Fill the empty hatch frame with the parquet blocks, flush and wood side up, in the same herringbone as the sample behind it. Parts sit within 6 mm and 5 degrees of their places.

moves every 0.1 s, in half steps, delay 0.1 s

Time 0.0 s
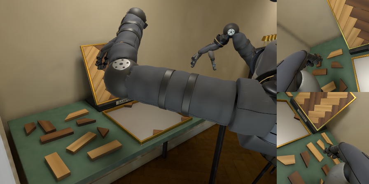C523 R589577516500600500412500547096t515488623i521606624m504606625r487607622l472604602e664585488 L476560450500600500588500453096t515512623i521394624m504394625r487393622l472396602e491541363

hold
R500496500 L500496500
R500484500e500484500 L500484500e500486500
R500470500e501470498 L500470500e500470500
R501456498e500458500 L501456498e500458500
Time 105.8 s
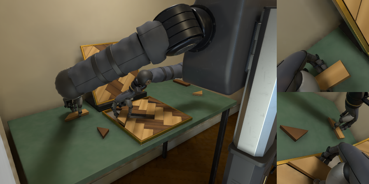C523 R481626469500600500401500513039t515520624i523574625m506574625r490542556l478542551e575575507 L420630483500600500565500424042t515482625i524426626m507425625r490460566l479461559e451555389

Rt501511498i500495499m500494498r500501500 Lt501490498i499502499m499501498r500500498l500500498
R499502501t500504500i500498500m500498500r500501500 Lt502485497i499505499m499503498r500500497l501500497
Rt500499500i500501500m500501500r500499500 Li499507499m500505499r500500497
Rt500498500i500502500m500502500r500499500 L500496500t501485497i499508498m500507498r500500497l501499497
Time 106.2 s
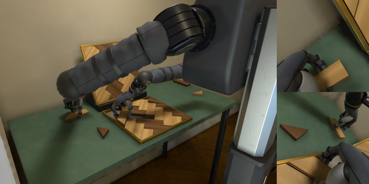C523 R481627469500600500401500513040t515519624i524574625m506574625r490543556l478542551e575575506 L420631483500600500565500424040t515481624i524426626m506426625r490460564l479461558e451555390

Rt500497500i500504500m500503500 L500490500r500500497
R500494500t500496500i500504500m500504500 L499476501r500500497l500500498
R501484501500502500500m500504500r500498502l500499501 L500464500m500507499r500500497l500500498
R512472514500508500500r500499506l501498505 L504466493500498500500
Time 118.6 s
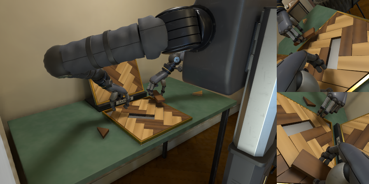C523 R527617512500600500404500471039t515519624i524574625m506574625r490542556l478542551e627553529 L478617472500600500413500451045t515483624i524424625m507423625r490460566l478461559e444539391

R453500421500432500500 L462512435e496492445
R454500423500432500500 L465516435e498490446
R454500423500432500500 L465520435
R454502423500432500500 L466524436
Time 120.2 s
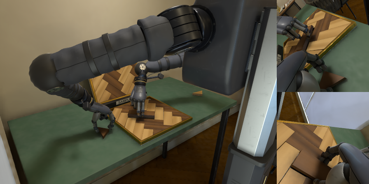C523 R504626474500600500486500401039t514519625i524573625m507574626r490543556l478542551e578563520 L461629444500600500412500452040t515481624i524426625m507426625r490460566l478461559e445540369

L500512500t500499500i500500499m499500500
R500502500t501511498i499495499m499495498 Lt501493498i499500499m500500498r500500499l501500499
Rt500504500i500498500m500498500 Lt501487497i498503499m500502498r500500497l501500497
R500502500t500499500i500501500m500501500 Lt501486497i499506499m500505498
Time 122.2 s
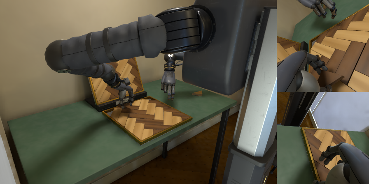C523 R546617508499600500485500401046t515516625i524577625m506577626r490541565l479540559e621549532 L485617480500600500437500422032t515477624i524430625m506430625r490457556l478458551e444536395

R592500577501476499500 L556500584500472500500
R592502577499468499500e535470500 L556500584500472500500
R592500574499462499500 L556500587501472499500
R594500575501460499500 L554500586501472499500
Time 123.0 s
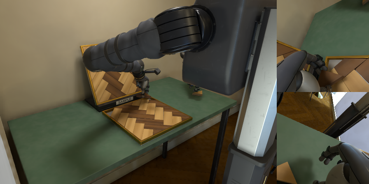C523 R589619542499600500532500405046t515516625i524577625m506577626r490540566l479540559e638539530 L511619518500600500475500403032t515477624i524430625m506430625r490457556l478458551e462546428

R567536554500472497500 L535526554500482500500
R541528532501482499500 L521522533501488501500
R516516515 L509512514
hold
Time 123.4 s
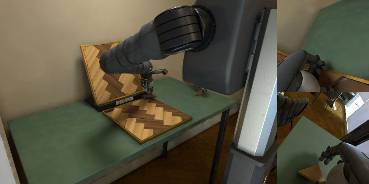C523 R601626552500600500548500412046t515516625i524577625m506577626r490540566l479540559e638540530 L517623528500600499486499401032t515477624i524430625m506430625r490457556l478458551e474551438

R499500499500498500500 L499500499
hold
hold
R500512500 L499508499
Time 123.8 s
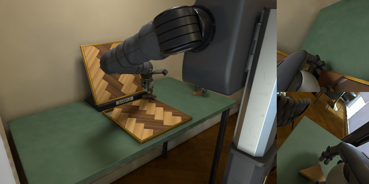C523 R601626553500600500550500413046t515516625i524577625m506577626r490540566l479540559e638541530 L517624529500600500486500401032t515477624i524430625m506430625r490457556l478458551e475552438

R499524499t500505500i500496500m500495500e489504503 L497514497
R499526499t500512500i500488500m500487500 L499514499
R499520501t500513500i500488500 L500510500
R500512500t501503499i500499500m500499499
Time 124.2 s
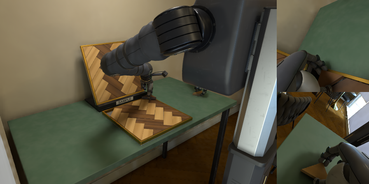C523 R601630553500600500550500413036t515521625i524572626m506571626r490540566l479540559e636542530 L517626529500600500486500401032t515477624i524430625m506430625r490457556l478458551e475553438

Rt501508498i499499499m500499498r500501498l500500499 Lt501489498i498506499m501505499
Rt502514496i498496498m500496497r500500497l500500497 L500500500t500496500i499502500m500502500
Rt501514496i498494498r500500497 L499502499t500501500i500499500m500499500
R500496500m501494498r500500497l501501498 Lt500502500i500498500m500498500
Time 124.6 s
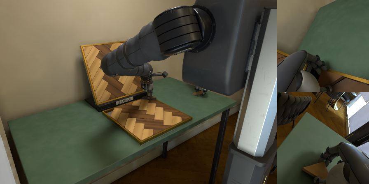C523 R601632553500600500550500413032t515524624i524571625m505570625r490540564l479540557e636542530 L517627529500600500486500401034t515478625i524429625m506430626r490457556l478458551e476553438

R501488499t501512497r500500497l501501498 Lt500503500i500497500m500497500
R500476500i499493499r500500497l501501498 L500492500t500504500i500496500m500496500
R496464499500502500500r500500497l500500498 L499484499r500501502l500501501
R483458492500508500500 L494476492500502500500t500509500i500491500m500490500r500501504l501503503
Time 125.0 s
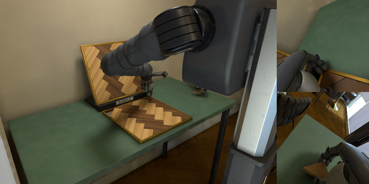C523 R601629553500600500550500413032t515524624i524571625m506570625r490540561l479541555e637541530 L517627528500600500486500401040t515481625i524426625m506426626r490457556l478458551e475553438

R465458482500516500500r500501497l500500498 L485470481500504500500r500503505l501503504
R434458466500530500500 L470468470500506500500r500501506l501501505e458474475
R403460452500544500500 L462472459499508499500l500500504e450470465
R387476445500550500500r500501499l500501499 L453478448499510499500r500500504l500501503e447474454
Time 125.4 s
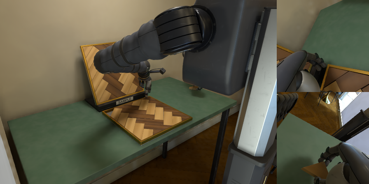C523 R591619548500600500534501406032t515524624i524571625m506570625r490541557l479541552e638539531 L513620524499600500483500401058t515489625i524417625m506417626r490460562l479461556e470550435

R386490447500552500500 L450484443500510500500l500500502e447476448
R387500445500552500500 L447490443500512500500r500500502l500500502
R389502444499552501500r499501499 L448492441499512499500
R389502444499552501500 L448486441499512499500
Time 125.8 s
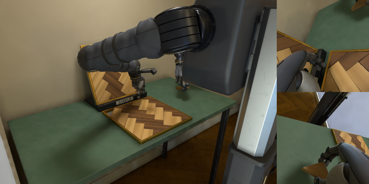C523 R567617536501600501497501400032t515524624i524571625m506570625r490542557l478542552e631542532 L502617512500600500475500403058t515490625i524417625m506416626r490460566l478461559e458544424

R387500445500552500500e465518503 L448478441500512500500
R387500445501552501500e462518503 L447472443500512500500l501500500
R387500445501552501500e459520500 L447470443500512500500
R387500445500552503500e455522499 L450470443499512499500
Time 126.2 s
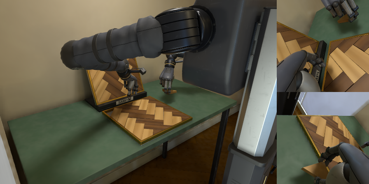C523 R543617525501600500460501408032t515524624i524571625m506570625r489542556l478542551e623547533 L490612500500600500467500406058t515490625i524417625m506416626r490460566l479461560e449538411

R387500445500552503500e449522496 L450470443499512499500
R387502445501552501500e440520497 L447468443500510500500
R387502445501552501500 L447468443500510500500
R387502445501552501500 L448470441497512500500
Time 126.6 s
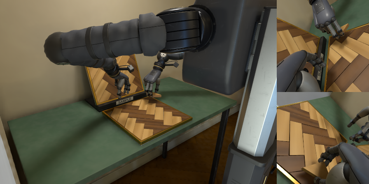C523 R519617513501600500429501429032t515524624i524571625m506570625r489542556l478542551e612551532 L479605487500600501459501409058t515490625i524417625m506416626r490459566l479461560e444530397

R386500447501552501500 L448470441497512500500
R386500447501552501500 L447470443500512500500
R387502445501552501500 L447470443500512500500e497482435
R387502445501552501500 L448472441500512500500
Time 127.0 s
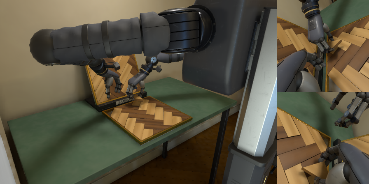C523 R498617503501600499410501457032t515524624i524571625m506570625r489542556l478542551e595556529 L469600477500600500452500412058t515490625i524417625m506416626r490459566l479461560e441527382

R386504447503552503500 L448476444500512500500
R386516447503552503500 L453482448499512499500
R393530448501550501500 L458486454497510500500
R419532461501538501500 L467488465499506501500
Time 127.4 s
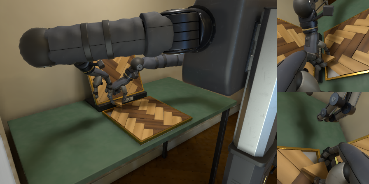C523 R471619490501600499400501497032t515524624i524571625m506570625r489542556l478542551e574563518 L458594463501600500444500417058t515490625i524417625m506416626r490459566l479461560e442525370

R448528477504524501500 L478492477500504500500
R477518492504512501500 L491496489
R494508497
R501502501
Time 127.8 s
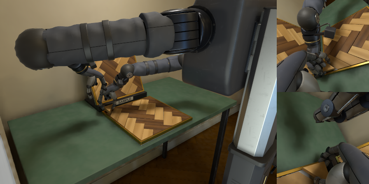C523 R461624486500600500401500513032t515524624i524571625m506570625r489542556l478542551e562567506 L453593459501600500442500419058t515490625i524417625m506416626r490459566l479461560e443524365

R501500501500500500500
Rt500511498m500495499r500501500l500500499
R500502500
R501506501
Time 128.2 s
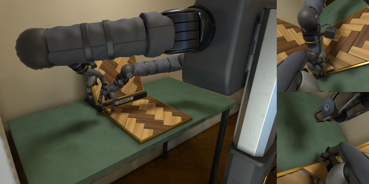C523 R461624486500600500401500513032t515524624i524571625m506570625r490543556l478542551e562567506 L453593459500600500442500418058t515490625i524417625m506416626r490459566l479461560e443524365

R504510501
R504512501
R501512501
R500508500
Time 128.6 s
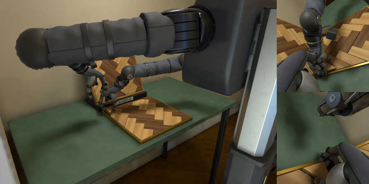C523 R462626486500600500401500513032t515524624i524571625m506570625r490543556l478542551e563568505 L453593459500600500442500418058t515490625i524417625m506416626r490459566l479461560e443524365

Rt500509498i499495499m500496499
R500500500t500503500i500498500m500499500
R500502500t500499500i500501500m500501500
Rt500498500i500502500m500502500
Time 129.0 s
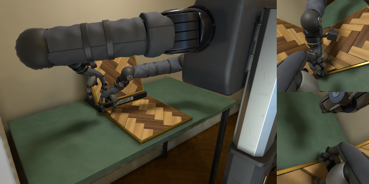C523 R462627486500600500401500513033t514523624i525571626m506571626r490543556l478542551e563568505 L453593459500600500442500418058t515490625i524417625m506416626r490459566l479461560e443524365

R500500500t500497500i500504500m500503500
R500492500t500496500i500504500m500504500
R501484501m500504500r500498503l501499503e499488510
R513472507500498500500t501491500i499508500m500509500r500499503l500499503
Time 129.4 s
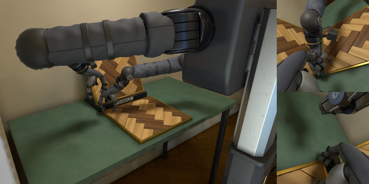C523 R462626486500600500401500513041t514519624i525576626m506575626r490543556l478542551e563568505 L453593459500600500442500418058t515490625i524417625m506416626r490459566l479461560e443524365

R529462516500494500500t501492500r500498506l501498506
R555462529500488500500r500500504l500499503
R578466542500482500500r500500504
R590480547500478500500r500500502l500500502
